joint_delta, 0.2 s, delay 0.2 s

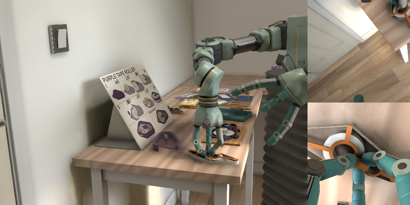R joints 84 0 -98 69 -122 96 -79, 534 58 27, 1 0 -100, 50 -87 0, 10, tips 0 -12 146, 12 7 146, -11 6 146. L joints 31 58 -9 121 -126 90 -126, 505 281 203, 57 -52 -64, -72 -69 -8, 142, tips 0 82 147, 71 -41 147, -71 -41 147. Torso joints 330. Base. Camera 1013 1015 441, -30 -93 -23, -95 31 -4

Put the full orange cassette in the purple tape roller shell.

R522505505515509517509490t500511495i483491490m516491490 B500500500
